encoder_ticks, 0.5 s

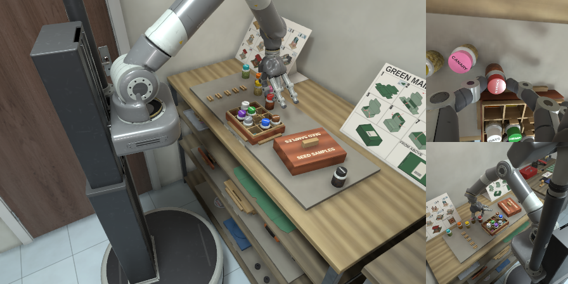R joints -9 46 21 93 -44 56 107, 607 216 934, 3 -10 -99, 22 -97 11, 29, tips 0 -28 176, 30 124 157, 0 24 178, -30 122 159. Torso joints 836. Base. Camera 81 -791 1633, 19 73 -65, 96 -27 -3
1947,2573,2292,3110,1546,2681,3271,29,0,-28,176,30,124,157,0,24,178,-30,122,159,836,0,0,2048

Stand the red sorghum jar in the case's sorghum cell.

1950,2554,2296,3111,1552,2700,3256,11,0,-16,172,30,113,166,0,6,172,-30,111,168,836,0,0,2048
